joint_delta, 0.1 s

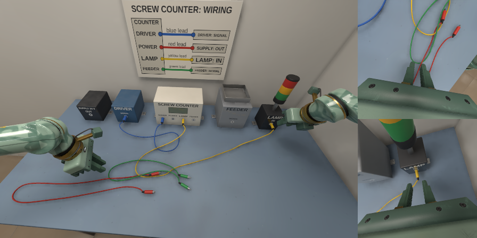R joints 103 63 -116 93 -122 51 -152, 583 -399 117, 49 1 -87, 0 -100 -1, 26. L joints 95 77 -113 126 96 -63 -2, 372 292 75, 10 -26 -96, -93 -36 0, 16. Torso joints 322. Base. Head 4 46. Camera 153 5 559, 69 4 -72, 6 -100 0

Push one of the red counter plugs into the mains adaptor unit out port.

R500499500499500500500500 L483548493495519496373500 B500500500
